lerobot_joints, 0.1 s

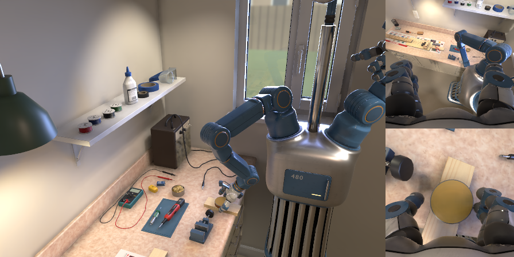R joints 39 87 -12 124 31 -72 110, 154 -369 47, 2 -58 -81, -98 -19 11, 85, tips 0 -55 116, 16 52 117, -15 54 118. L joints -54 -29 -30 112 14 68 39, 283 110 788, 19 -82 -55, -96 -28 9, 115, tips 0 72 116, 15 -71 117, -15 -71 117. Torso joints 530. Camera 1314 -53 1001, -84 -34 -42, -36 93 -3
{"right_j1.pos": 39.0, "right_j2.pos": 87.3, "right_j3.pos": -11.9, "right_j4.pos": 123.6, "right_j5.pos": 31.4, "right_j6.pos": -72.2, "right_j7.pos": 110.2, "right_grip.pos": 74, "right_thumb_x.pos": 0.0, "right_thumb_y.pos": -54.5, "right_thumb_z.pos": 115.9, "right_index_x.pos": 15.6, "right_index_y.pos": 52.4, "right_index_z.pos": 117.3, "right_middle_x.pos": -15.2, "right_middle_y.pos": 53.9, "right_middle_z.pos": 117.6, "left_j1.pos": -54.1, "left_j2.pos": -28.6, "left_j3.pos": -29.5, "left_j4.pos": 111.6, "left_j5.pos": 14.2, "left_j6.pos": 67.9, "left_j7.pos": 38.6, "left_grip.pos": 100, "left_thumb_x.pos": 0.0, "left_thumb_y.pos": 72.0, "left_thumb_z.pos": 115.6, "left_index_x.pos": 15.2, "left_index_y.pos": -70.7, "left_index_z.pos": 117.3, "left_middle_x.pos": -15.2, "left_middle_y.pos": -70.7, "left_middle_z.pos": 117.3, "t1.pos": 530.2}

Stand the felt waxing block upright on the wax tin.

{"right_j1.pos": 38.7, "right_j2.pos": 86.2, "right_j3.pos": -11.8, "right_j4.pos": 125.2, "right_j5.pos": 31.4, "right_j6.pos": -72.5, "right_j7.pos": 110.3, "right_grip.pos": 74, "right_thumb_x.pos": 0.0, "right_thumb_y.pos": -55.0, "right_thumb_z.pos": 115.7, "right_index_x.pos": 15.6, "right_index_y.pos": 52.8, "right_index_z.pos": 117.3, "right_middle_x.pos": -15.2, "right_middle_y.pos": 53.1, "right_middle_z.pos": 117.6, "left_j1.pos": -54.1, "left_j2.pos": -28.6, "left_j3.pos": -29.5, "left_j4.pos": 111.6, "left_j5.pos": 14.2, "left_j6.pos": 68.0, "left_j7.pos": 38.6, "left_grip.pos": 100, "left_thumb_x.pos": 0.0, "left_thumb_y.pos": 72.0, "left_thumb_z.pos": 115.6, "left_index_x.pos": 15.2, "left_index_y.pos": -70.7, "left_index_z.pos": 117.3, "left_middle_x.pos": -15.2, "left_middle_y.pos": -70.7, "left_middle_z.pos": 117.3, "t1.pos": 530.2}
